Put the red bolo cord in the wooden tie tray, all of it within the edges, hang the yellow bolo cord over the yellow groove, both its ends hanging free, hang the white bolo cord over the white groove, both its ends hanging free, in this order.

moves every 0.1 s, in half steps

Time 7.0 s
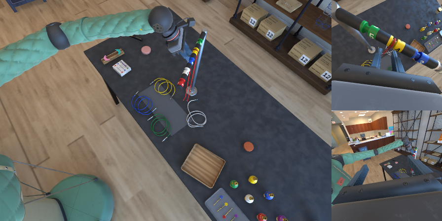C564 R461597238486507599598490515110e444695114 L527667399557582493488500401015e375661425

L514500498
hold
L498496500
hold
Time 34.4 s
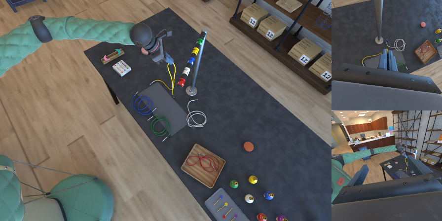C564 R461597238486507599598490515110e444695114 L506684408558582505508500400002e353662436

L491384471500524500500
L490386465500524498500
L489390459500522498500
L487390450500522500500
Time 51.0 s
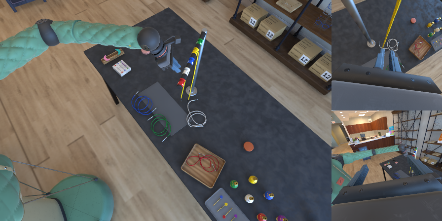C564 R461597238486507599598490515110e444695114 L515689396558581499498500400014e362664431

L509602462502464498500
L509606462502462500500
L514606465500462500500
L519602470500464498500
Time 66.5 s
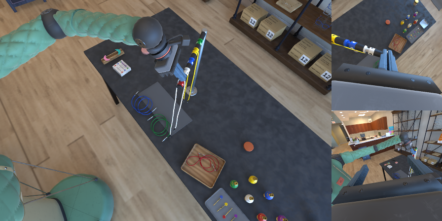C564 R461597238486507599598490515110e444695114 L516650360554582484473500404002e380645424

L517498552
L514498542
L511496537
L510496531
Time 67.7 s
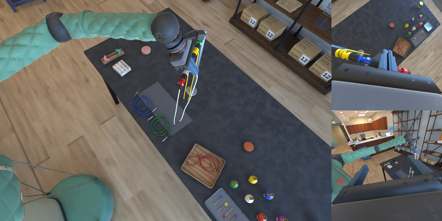C564 R461597238486507599598490515110e444695114 L529655368554583484473500404002e385646421

L511530496
L502522500
L496514501
hold
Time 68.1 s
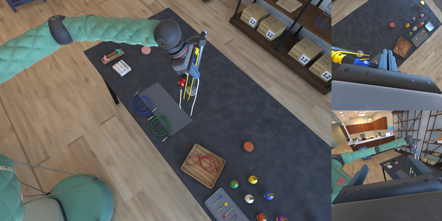C564 R461597238486507599598490515110e444695114 L530660368554582484473500404002e386649420

L496500499
hold
hold
hold
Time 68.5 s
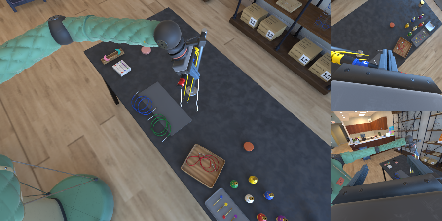C564 R461597238486507599598490515110e444695114 L530660367554582484473500404002e386649420

hold
hold
hold
hold
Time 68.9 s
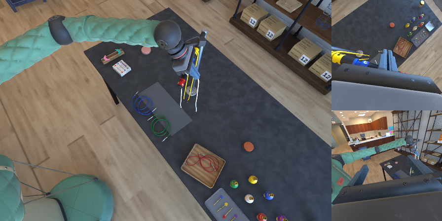C564 R461597238486507599598490515110e444695114 L530660367554582484473500404002e386649420

hold
hold
hold
hold
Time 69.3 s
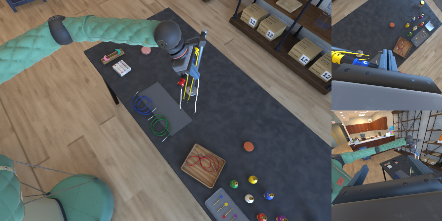C564 R461597238486507599598490515110e444695114 L530660367554582484473500404002e386649420

hold
hold
hold
hold
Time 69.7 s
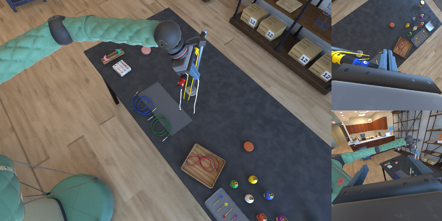C564 R461597238486507599598490515110e444695114 L530660367554582484473500404002e386649420

hold
hold
hold
hold
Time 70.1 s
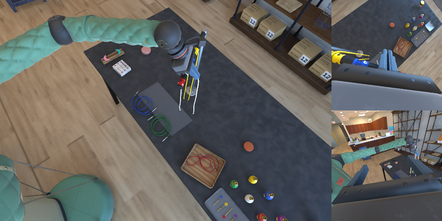C564 R461597238486507599598490515110e444695114 L530660367554582484473500404002e386649420

hold
hold
hold
hold
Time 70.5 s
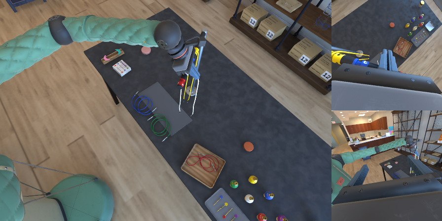C564 R461597238486507599598490515110e444695114 L530660367554582484473500404002e386649420

hold
hold
hold
hold
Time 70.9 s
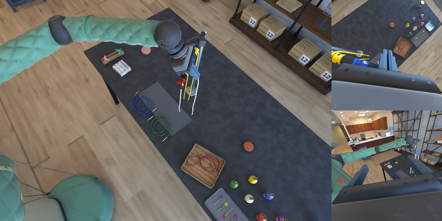C564 R461597238486507599598490515110e444695114 L530660367554582484473500404002e386649420

hold
hold
hold
hold
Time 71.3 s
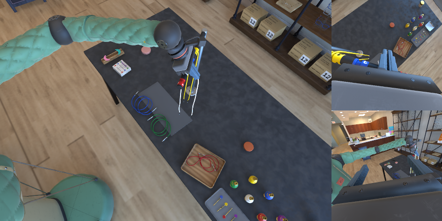C564 R461597238486507599598490515110e444695114 L530660367554582484473500404002e386649420

hold
hold
hold
hold
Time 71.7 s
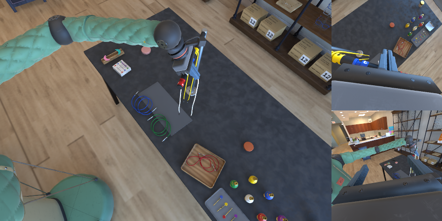C564 R461597238486507599598490515110e444695114 L530660367554582484473500404002e386649420

hold
hold
hold
hold
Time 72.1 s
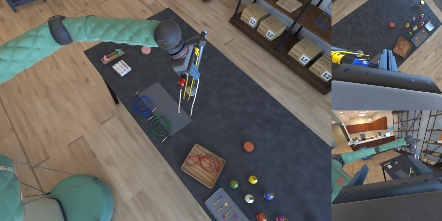C564 R461597238486507599598490515110e444695114 L530660367554582484473500404002e386649420

hold
hold
hold
hold
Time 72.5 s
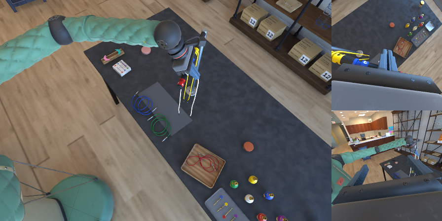C564 R461597238486507599598490515110e444695114 L530660367554582484473500404002e386649420

hold
L496498501500500500524
hold
hold
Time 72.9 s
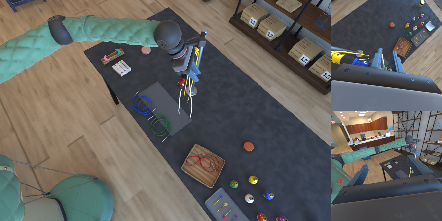C564 R461597238486507599598490515110e444695114 L530660367554583484473500404025e386649420

hold
hold
hold
hold
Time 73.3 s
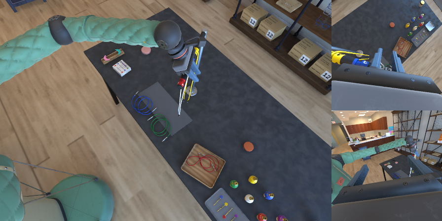C564 R461597238486507599598490515110e444695114 L530660367554583484473500404026e386649420

hold
L496494501
L496484501
L496466501500500500540
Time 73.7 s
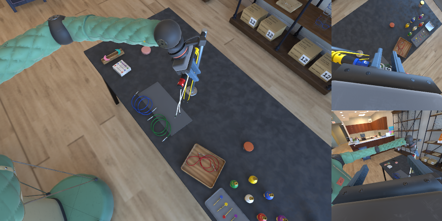C564 R461597238486507599598490515110e444695114 L530659367554583484473500404026e386649420

L492442499500500500540
L485418497500500500538
L472410491
L457420485
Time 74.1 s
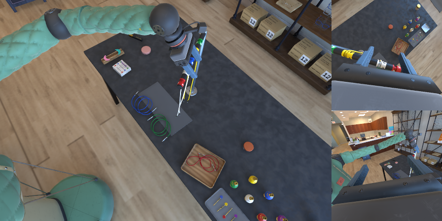C564 R461597238486507599598490515110e444695114 L528645366554583484473500404070e387641420

L440436482
L425448477
L414452475
L412454471500500502500
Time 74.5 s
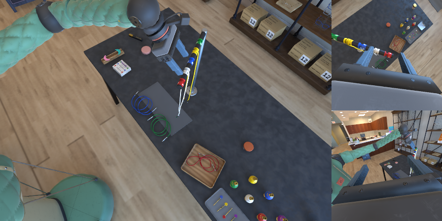C564 R461597238486507599598490515110e444695114 L512633361555582485473500404070e380637425

L420460474
L435468477
L454476484
L468482490
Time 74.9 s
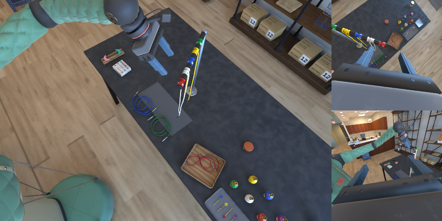C564 R461597238486507599598490515110e444695114 L500627357554583485473500404070e375634428

L481490497
hold
hold
hold
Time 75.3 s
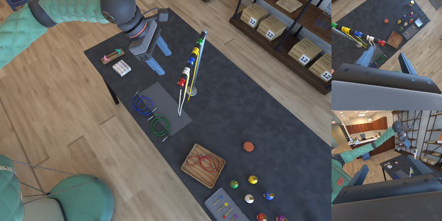C564 R461597238486507599598490515110e444695114 L499627356554583485473500404070e374634429

hold
hold
hold
hold
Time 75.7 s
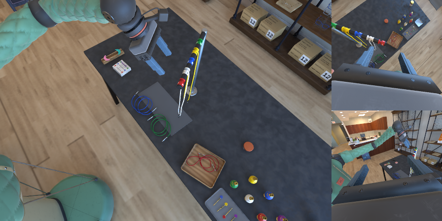C564 R461597238486507599598490515110e444695114 L499627356554583485473500404070e374634429

hold
hold
hold
hold
hold
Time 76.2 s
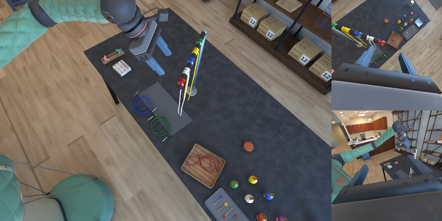C564 R461597238486507599598490515110e444695114 L499627356554583485473500404070e374634429

hold
hold
hold
hold
hold
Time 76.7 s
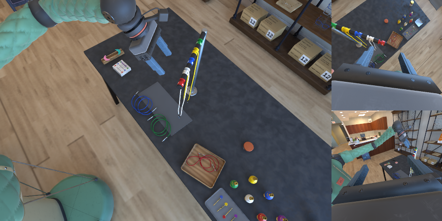C564 R461597238486507599598490515110e444695114 L499627356554583485473500404070e374634429

hold
hold
hold
hold
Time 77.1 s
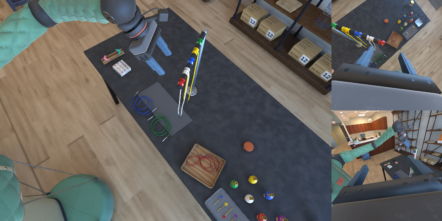C564 R461597238486507599598490515110e444695114 L499627356554583485473500404070e374634429

hold
hold
hold
hold
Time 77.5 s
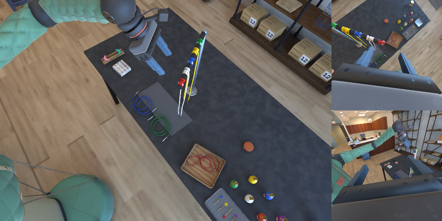C564 R461597238486507599598490515110e444695114 L499627356554583485473500404070e374634429

done
